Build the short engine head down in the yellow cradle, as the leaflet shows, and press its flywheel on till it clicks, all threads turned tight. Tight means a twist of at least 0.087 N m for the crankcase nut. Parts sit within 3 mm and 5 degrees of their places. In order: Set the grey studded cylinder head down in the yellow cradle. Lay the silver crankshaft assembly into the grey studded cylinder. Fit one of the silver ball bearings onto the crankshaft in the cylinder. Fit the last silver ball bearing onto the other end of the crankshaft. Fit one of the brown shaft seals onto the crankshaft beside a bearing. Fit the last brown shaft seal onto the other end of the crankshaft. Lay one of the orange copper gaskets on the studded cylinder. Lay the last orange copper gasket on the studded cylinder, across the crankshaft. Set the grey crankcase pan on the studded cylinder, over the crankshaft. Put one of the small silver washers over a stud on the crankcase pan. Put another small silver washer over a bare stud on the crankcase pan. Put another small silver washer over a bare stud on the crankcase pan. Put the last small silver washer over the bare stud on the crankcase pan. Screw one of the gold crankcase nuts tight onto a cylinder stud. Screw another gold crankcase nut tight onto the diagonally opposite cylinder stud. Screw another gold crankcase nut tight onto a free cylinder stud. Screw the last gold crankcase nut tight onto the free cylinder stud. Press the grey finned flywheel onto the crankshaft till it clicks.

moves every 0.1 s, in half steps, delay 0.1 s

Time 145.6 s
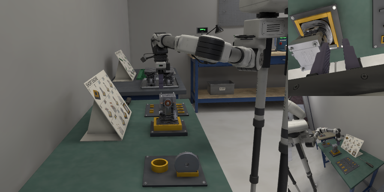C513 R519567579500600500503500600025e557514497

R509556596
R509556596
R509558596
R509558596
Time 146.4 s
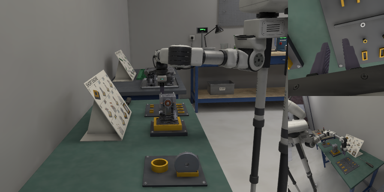C513 R523590618500600499503501600025e535523529

R508560573
R505554549
R503542524
R500524507
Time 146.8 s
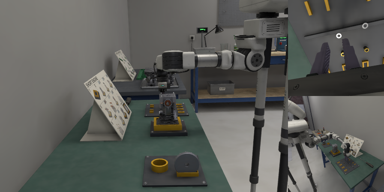C513 R524602633500600499503501600025e530529544

R500510500
hold
hold
hold
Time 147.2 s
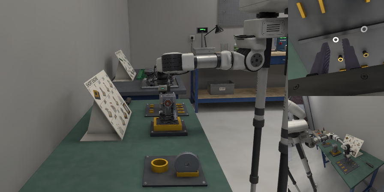C513 R524605633500600500503500600025e530531545

R500508500500502500497
R501516498
R504528498
R504532498500500500497
R503528499
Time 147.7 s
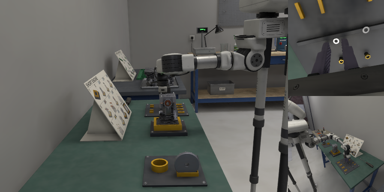C513 R524608633500600500504500600022e530532545

R500518500
R500508500
hold
R500504500500500500497
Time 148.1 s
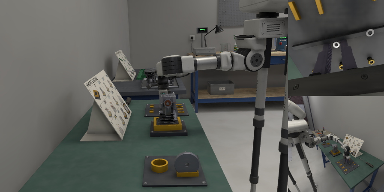C513 R525612633500600500504500600019e530534545

hold
R500504500500500500497
hold
R502504501502500501497
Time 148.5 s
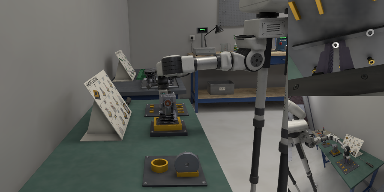C513 R525612633500600500504500600012e530534545

hold
hold
R500504500
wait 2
R500492500
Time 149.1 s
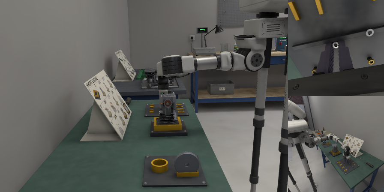C513 R525612633499600500504500600011e530534545

R501478496
R498454482e503482478
R497438462
R493430437
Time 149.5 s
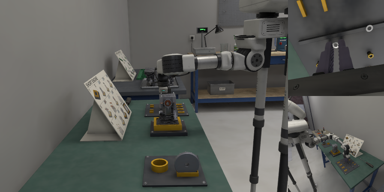C513 R525606631500600500504500600011e530532543

R492434417
R493436408
R493436408
R491436407498500499500
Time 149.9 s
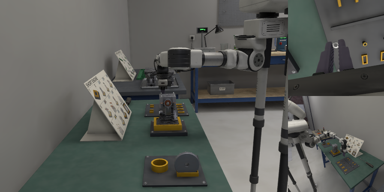C513 R523592614499600501504499600011e535524527

R491438407
R491438407
R493438408
R491436407
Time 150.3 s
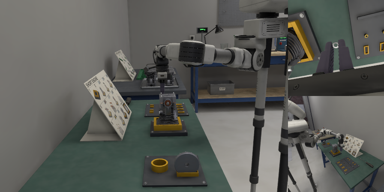C513 R522579596499600501504499600011e545517510

R490438408
R491440407
R491446404
R491456397
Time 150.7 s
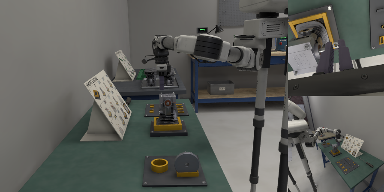C513 R520567577500600501504499600011e558513497

R490470394498500499500
R492488402
R492502417
R493516449
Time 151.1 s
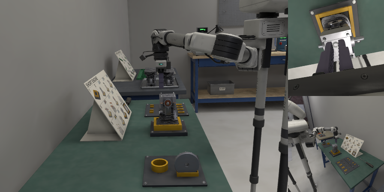C513 R518562555500600501504499600011e574513484

R498522479
R499518497
hold
hold
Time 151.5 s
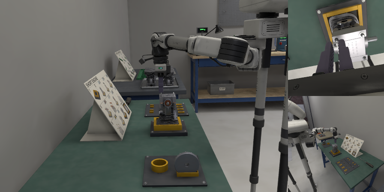C513 R518565552500600500504500600011e575515483

hold
R502506501
R503514499
R503518499
R503516499
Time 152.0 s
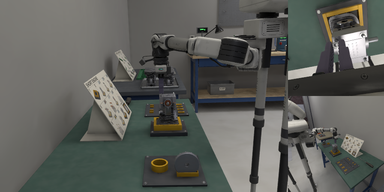C513 R518567552500600500504500600011e575516482

R502514501
R500514500
R500512500
R500510500
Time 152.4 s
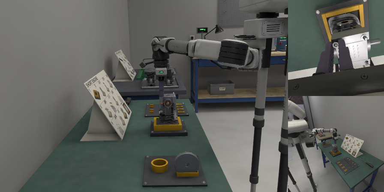C513 R518570552500600500504500600011e575517482

hold
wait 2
R500500500500498500507
hold
hold
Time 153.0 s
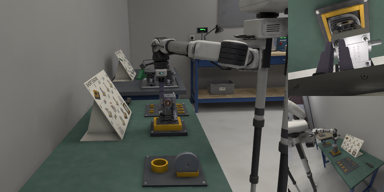C513 R518570552500600500504500600011e575518482

hold
hold
hold
R500494500
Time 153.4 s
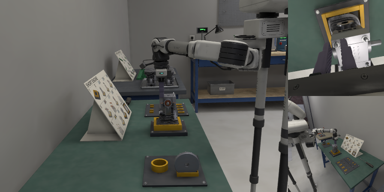C513 R518570552500600500504500600018e575518482

R500482500
R500466507500500500506
R501450523
R504458551
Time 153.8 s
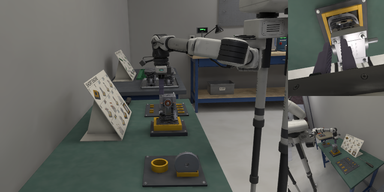C513 R518566553500600500503500600018e575516483

R503484584
R504514604
R504528612
R506534608
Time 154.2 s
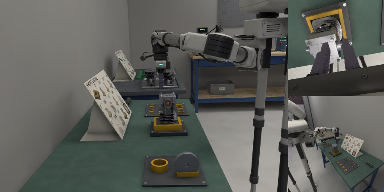C513 R519564570500600500503500600024e565512490

R505540605
R504546604
R504550604
R503550602
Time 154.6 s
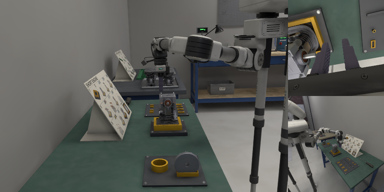C513 R520572591500600500503500600024e551513504

R505548603
R503548602
R505548603
R505548603
